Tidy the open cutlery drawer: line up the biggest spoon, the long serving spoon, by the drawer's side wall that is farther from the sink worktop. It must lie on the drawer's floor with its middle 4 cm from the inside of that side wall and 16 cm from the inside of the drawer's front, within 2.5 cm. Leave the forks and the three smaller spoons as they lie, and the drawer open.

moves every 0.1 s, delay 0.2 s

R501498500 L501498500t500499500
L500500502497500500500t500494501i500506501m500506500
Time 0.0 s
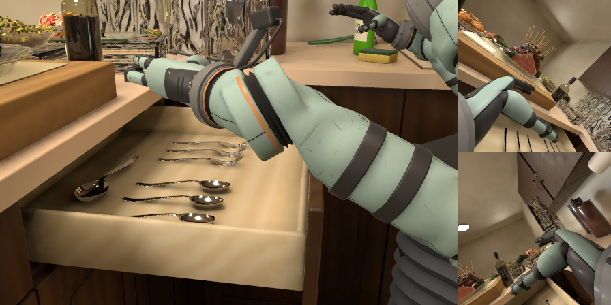C520 R564515509410497456460463584081t513490603i518589604m503590605e661574483 L483521393499502600600502501081t513510603i518411604m503411605e573550332

L498502507493500499500t500489501i500511501m500512500
R502499499 L496504512489500499500t500485501i500512501m500512500
L495507516485499499500t500487500i500511500m500512500
L494508519483499499500t500489500i500511500m500512500
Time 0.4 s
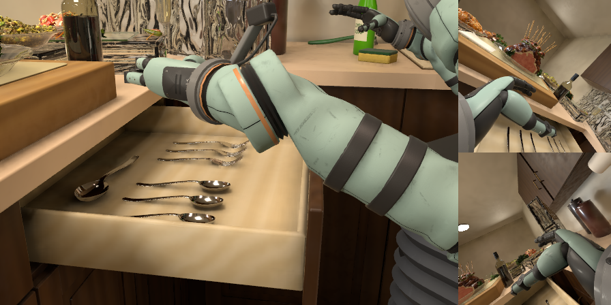C520 R564515509410497456460463584081t513490603i518589604m503590605e661574483 L482523395500509600600501500070t513502605i518420606m503419605e571548330

L494509521482500499500t500488500i500511500m500512500
L494510522482500499500t500487500i500511500m500512500e470479490
L494511523482500500500t500489500i500512500m500512500e468486496
L495511524482500501500t500500499i500502500m500501500e465490501
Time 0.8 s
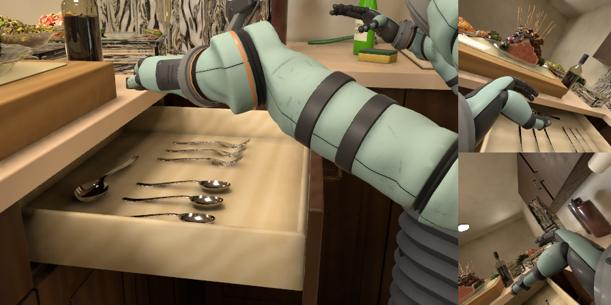C520 R564515508410497456460463584081t513490603i518589604m503590605e661574482 L479528404500534594600500500042t513487605i518433606m503433605e562538323

L495511525482500501500t501489498i500508498m500504499
L494512526482499502500t500499500i500504500m500503500
L495513526482499503500t500497500i500504500m500505500
L495514527483500503500t500496499i500503499m500502499
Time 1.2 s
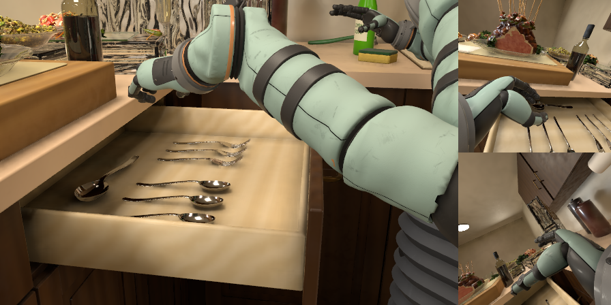C520 R564515509410497456460463584081t513490603i518589604m503590605e661574482 L476535415499558581600501500024t513478604i518442605m503440605e547533323

L495515528483500503500t502480494i499513496m500507498
L495515528483499505500t500497500i500503500m500501500
L495516528483499506500t501491497i500507498m500504499
L495517528483500506500t499511503i501493502m500498501
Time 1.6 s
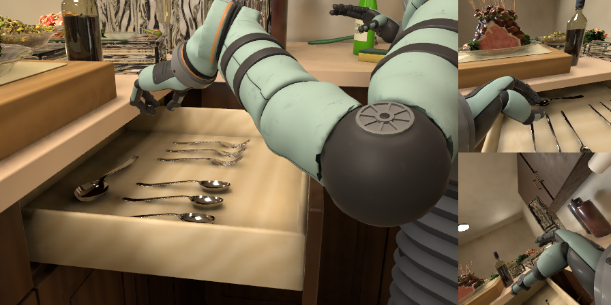C520 R564515508410497456460463584081t513490603i518589604m503590605e661574482 L473543427495577564600506500007t514468602i517451603m503446604e528529330

L494518528483500507500
L494518527484500508500i500493502
L494519526485500509500e473506539
L493520525486501509500e481516539
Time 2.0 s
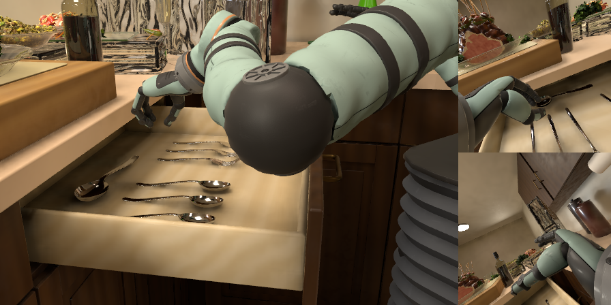C520 R564515509410497456460463584081t513490603i518589604m503590605e661574482 L470552439486590542599517498016t513475604i518446605m503445605e510524343

L493521524486502510500
L493521521486502511500
L492522518487503511500
L493520513489503510500
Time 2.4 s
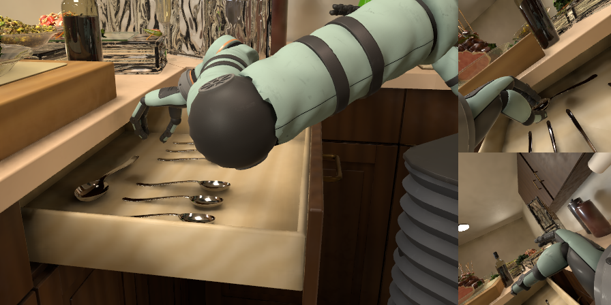C520 R564515509410497456460463584081t513490603i518589604m503590605e661574482 L465562449472593522595531492020t513477604i518445605m503445605e501530360

L494516508491502509500
L497510504495501506500
hold
L501499499
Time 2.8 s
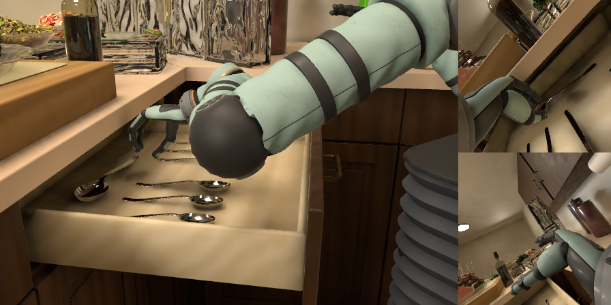C520 R564515509410497456460463584081t513490603i518589604m503590605e661574482 L461570454459591508589542483020t513477604i518445605m503445605e500537370

hold
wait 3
L502497499
hold
hold
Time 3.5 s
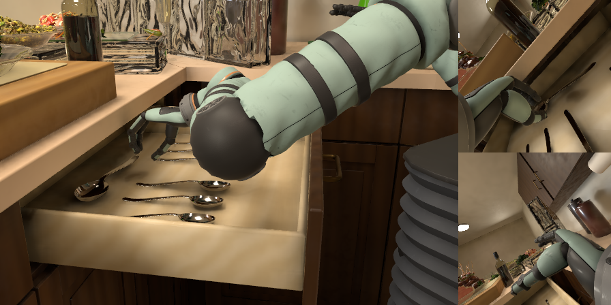C520 R564515509410497456460463584081t513490603i518589604m503590605e661574482 L461571454458590508589543483020t513477604i518445605m503445605e500538370

L501499500
L496505500
L490511500
L482514502e496495506
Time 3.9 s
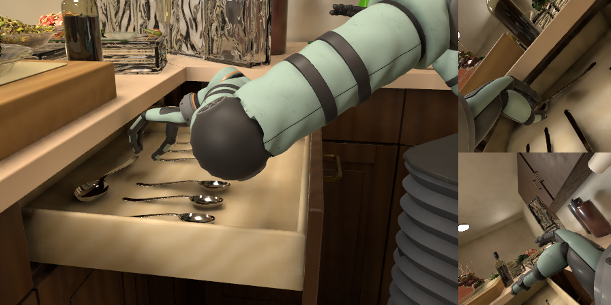C520 R564515508410497456460463584081t513490603i518589604m503590605e661574482 L461571453458590508589543483020t513477604i518445605m503445605e500538370

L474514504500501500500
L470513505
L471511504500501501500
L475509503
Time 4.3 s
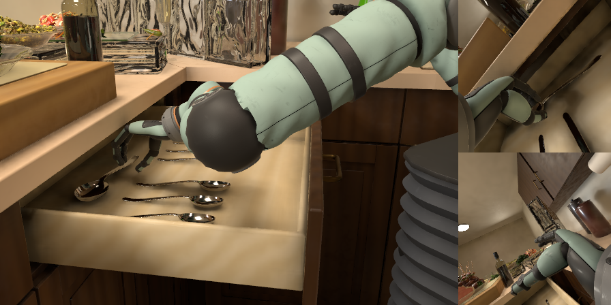C520 R564515508410497456460463584081t513490603i518589604m503590605e662574482 L451578455458591508589542482020t513477604i518445605m503445605e499536373

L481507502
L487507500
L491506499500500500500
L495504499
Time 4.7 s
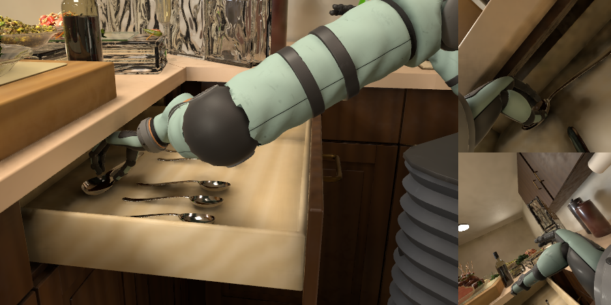C520 R564515509410497456460463584081t513490603i518589604m503590605e662574482 L441583456458590508588543482020t513477604i518445605m503445605e498536377

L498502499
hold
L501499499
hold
